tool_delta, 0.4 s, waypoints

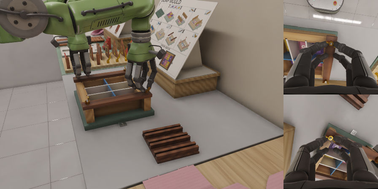R -2 306 669, 0 100 0, -65 0 -76, 14, tips 18 -15 147, 18 15 146, -18 14 146, -18 -14 146. L -234 306 796, 0 100 0, -47 0 88, 14, tips 18 15 147, 18 -15 147, -18 -14 147, -18 14 147. Base. Camera 407, 0 45 89, 100 1 0

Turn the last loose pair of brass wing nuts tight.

R508486501500500612499t500501500i500500501m500500500r500499500 L507486500500500612498t500500500i500502500m500500500r500500500 B500500500
